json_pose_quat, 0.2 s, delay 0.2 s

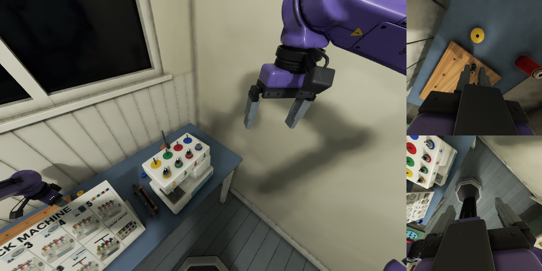R 389 -169 1267, 0 0 -100, 0 -100 0, 94. L 404 671 778, 0 0 -100, -34 -94 0, 22. Base. Camera 133 -2 1465, 73 -2 -68, -3 -100 0
{"right": {"position": [0.389, -0.169, 1.267], "rotation": [0.001, -1.000, -0.001, -0.001], "gripper": 0.094}, "left": {"position": [0.404, 0.671, 0.778], "rotation": [0.001, 0.985, -0.172, 0.002], "gripper": 0.022}, "base": [0.000, 0.000, 0.000]}

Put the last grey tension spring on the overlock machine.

{"left": {"position": [0.405, 0.671, 0.749], "rotation": [0.001, 0.985, -0.171, 0.002]}}
